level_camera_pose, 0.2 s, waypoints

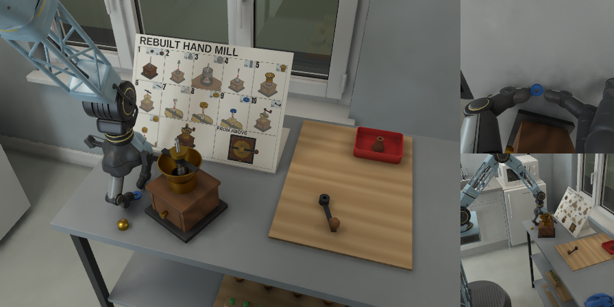R -252 756 725, 1 100 2, 42 -3 90, 24, tips 0 -25 158, 30 125 157, 0 22 160, -30 125 157. Base. Camera 769, -2 66 75, 100 3 0
R437689431501600502542497590024t500500500i500500500m500500500r500500500 B500500500

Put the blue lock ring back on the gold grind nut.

R437691431502600503543496590021t500501500m500499500
